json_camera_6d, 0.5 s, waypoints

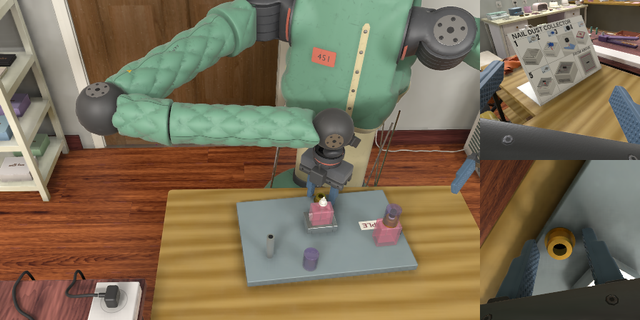R 195 88 1095, 0 74 67, 79 41 -46, 46. L 409 57 730, -67 56 -49, -69 -23 68, 110. Camera 841, -1 -74 -68
{"right": {"position": [0.195, 0.088, 1.095], "rotation": [0.616, -0.533, 0.580, 0.788, 0.414, -0.456], "gripper": 0.046}, "left": {"position": [0.409, 0.057, 0.730], "rotation": [-0.266, -0.798, -0.541, -0.694, -0.231, 0.682], "gripper": 0.110}}

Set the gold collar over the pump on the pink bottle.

{"right": {"position": [0.195, 0.088, 1.095], "rotation": [0.616, -0.531, 0.582, 0.788, 0.409, -0.461], "gripper": 0.020}, "left": {"position": [0.409, 0.057, 0.730], "rotation": [-0.266, -0.798, -0.540, -0.694, -0.230, 0.683], "gripper": 0.110}}
